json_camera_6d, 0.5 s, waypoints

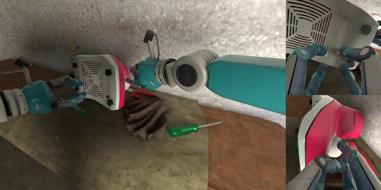R -32 -62 430, -63 -7 78, 69 41 60, 0, tips 0 17 108, 18 0 130, 0 26 132, -18 0 131. L -191 -16 414, 65 -23 72, 37 -73 -57, 30, tips 0 22 123, 22 0 123, 0 -22 123, -22 0 123. Head 26 31. Camera 327, 0 -85 -52
{"right": {"position": [-0.032, -0.062, 0.430], "rotation": [0.359, -0.910, 0.207, 0.691, 0.408, 0.596], "gripper": 0.000, "thumb": [0.000, 0.017, 0.108], "index": [0.018, 0.000, 0.130], "middle": [0.000, 0.026, 0.132], "ring": [-0.018, 0.000, 0.131]}, "left": {"position": [-0.191, -0.016, 0.414], "rotation": [-0.661, -0.638, 0.395, 0.369, -0.735, -0.569], "gripper": 0.030, "thumb": [0.000, 0.022, 0.123], "index": [0.022, 0.000, 0.123], "middle": [0.000, -0.022, 0.123], "ring": [-0.022, 0.000, 0.123]}, "head": [0.454, 0.550]}

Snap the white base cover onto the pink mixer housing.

{"right": {"position": [-0.032, -0.062, 0.430], "rotation": [0.368, -0.908, 0.202, 0.691, 0.412, 0.594], "gripper": 0.000, "thumb": [0.000, 0.019, 0.107], "index": [0.018, 0.000, 0.131], "middle": [0.000, 0.024, 0.132], "ring": [-0.019, 0.000, 0.131]}, "left": {"position": [-0.177, -0.002, 0.403], "rotation": [-0.657, -0.637, 0.404, 0.369, -0.738, -0.565], "gripper": 0.031, "thumb": [0.000, 0.022, 0.123], "index": [0.023, 0.000, 0.123], "middle": [0.000, -0.022, 0.123], "ring": [-0.022, 0.000, 0.123]}, "head": [0.454, 0.550]}
